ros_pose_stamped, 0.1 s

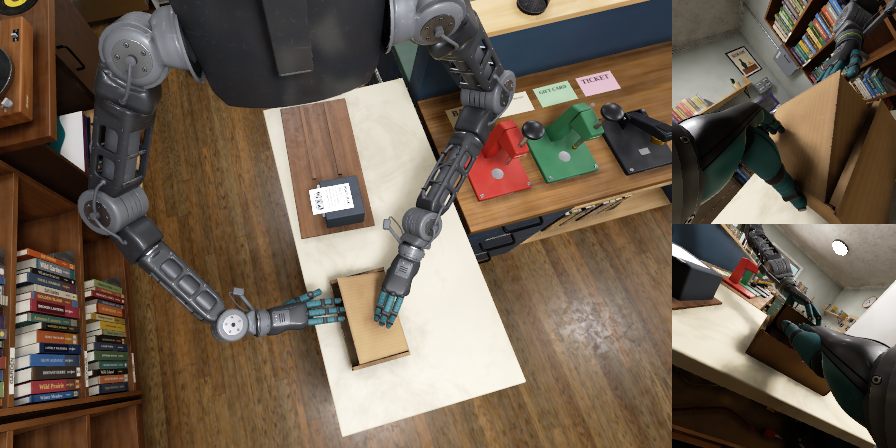R 449 -74 44, 1 40 -92, 2 92 40, 29, tips 55 104 75, 27 143 97, 4 152 104, -18 145 97. L 463 121 83, 46 -25 -85, -69 50 -52, 96, tips 14 13 123, 20 -98 126, 4 -106 125, -13 -107 122. Camera 583 -8 1065, -34 4 -94, 18 98 -2
right_pose: {position: {x: 0.4489, y: -0.0742, z: 0.0445}, orientation: {x: 0.012, y: 0.979, z: 0.206, w: 0.003}}
right_gripper: {position: 0.0292}
right_thumb: {thumb_x: 0.0550, thumb_y: 0.1035, thumb_z: 0.0749}
right_index: {index_x: 0.0269, index_y: 0.1432, index_z: 0.0967}
right_middle: {middle_x: 0.0042, middle_y: 0.1523, middle_z: 0.1038}
right_ring: {ring_x: -0.0176, ring_y: 0.1445, ring_z: 0.0972}
left_pose: {position: {x: 0.4630, y: 0.1214, z: 0.0829}, orientation: {x: -0.444, y: 0.854, z: -0.227, w: 0.150}}
left_gripper: {position: 0.0960}
left_thumb: {thumb_x: 0.0138, thumb_y: 0.0132, thumb_z: 0.1226}
left_index: {index_x: 0.0202, index_y: -0.0984, index_z: 0.1259}
left_middle: {middle_x: 0.0040, middle_y: -0.1062, middle_z: 0.1253}
left_ring: {ring_x: -0.0125, ring_y: -0.1069, ring_z: 0.1216}

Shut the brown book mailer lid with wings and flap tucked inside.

right_pose: {position: {x: 0.4483, y: -0.0725, z: 0.0433}, orientation: {x: 0.013, y: 0.980, z: 0.200, w: 0.005}}
right_gripper: {position: 0.0296}
right_thumb: {thumb_x: 0.0550, thumb_y: 0.1035, thumb_z: 0.0748}
right_index: {index_x: 0.0270, index_y: 0.1432, index_z: 0.0967}
right_middle: {middle_x: 0.0042, middle_y: 0.1530, middle_z: 0.1030}
right_ring: {ring_x: -0.0173, ring_y: 0.1449, ring_z: 0.0979}
left_pose: {position: {x: 0.4631, y: 0.1197, z: 0.0808}, orientation: {x: -0.441, y: 0.858, z: -0.223, w: 0.143}}
left_thumb: {thumb_x: 0.0160, thumb_y: 0.0116, thumb_z: 0.1235}
left_index: {index_x: 0.0212, index_y: -0.0944, index_z: 0.1269}
